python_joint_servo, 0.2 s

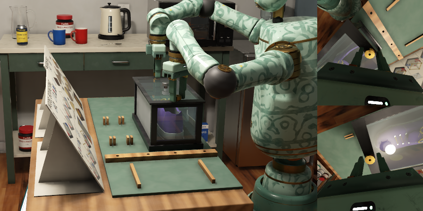R joints 124 16 -111 83 -95 96 -165, 534 -69 197, 0 -1 -100, -28 96 -1, 38. L joints 93 57 -65 122 -135 137 162, 418 251 197, 0 -1 -100, 54 84 -1, 38. Torso joints 269. Base. Camera 259 1852 647, 13 -95 -29, -99 -15 3
right.servo_j([2.172, 0.283, -1.937, 1.451, -1.650, 1.684, -2.885])
right.gripper.move(0.038)
left.servo_j([1.620, 0.997, -1.136, 2.135, -2.353, 2.383, 2.819])
left.gripper.move(0.038)
torso.move(0.269)
base.move(0.000, 0.000, 0.000)

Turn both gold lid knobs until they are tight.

right.servo_j([2.171, 0.284, -1.937, 1.449, -1.651, 1.684, -2.878])
right.gripper.move(0.015)
left.servo_j([1.619, 0.996, -1.138, 2.134, -2.352, 2.380, 2.813])
left.gripper.move(0.015)
